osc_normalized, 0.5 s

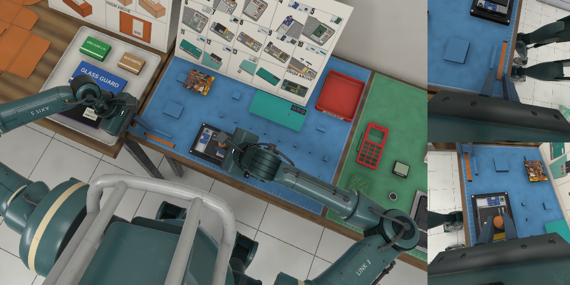R 381 34 42, 25 58 -77, 95 -1 30, 20. L 334 250 16, 0 -58 -81, -100 1 0, 19. Base. Camera 128 -62 949, 26 12 -96, 40 -92 -1

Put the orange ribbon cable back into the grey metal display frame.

[0.001, -0.002, 0.004, 0.000, 0.000, 0.000, 1.00, 0.001, 0.003, 0.000, -0.004, -0.007, -0.001, 0.84, 0.000, 0.000, 0.000]
